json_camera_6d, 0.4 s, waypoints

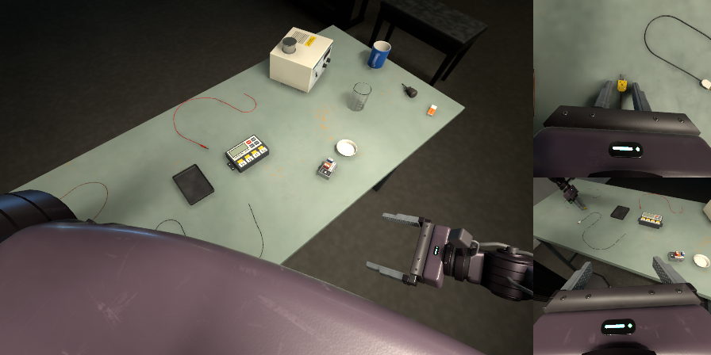R 253 141 577, -73 -10 68, 45 -81 37, 110. L -454 211 827, 30 6 95, 81 50 -29, 35. Base. Camera 1639, 0 -49 -87
{"right": {"position": [0.253, 0.141, 0.577], "rotation": [-0.510, -0.577, -0.638, 0.454, -0.810, 0.370], "gripper": 0.110}, "left": {"position": [-0.454, 0.211, 0.827], "rotation": [0.497, -0.861, -0.107, 0.813, 0.505, -0.290], "gripper": 0.035}, "base": [0.000, 0.000, 0.000]}

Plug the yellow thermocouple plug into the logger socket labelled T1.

{"right": {"position": [0.253, 0.141, 0.577], "rotation": [-0.510, -0.576, -0.638, 0.454, -0.811, 0.370], "gripper": 0.110}, "left": {"position": [-0.454, 0.211, 0.827], "rotation": [0.497, -0.861, -0.107, 0.813, 0.505, -0.290], "gripper": 0.001}, "base": [0.000, 0.000, 0.000]}
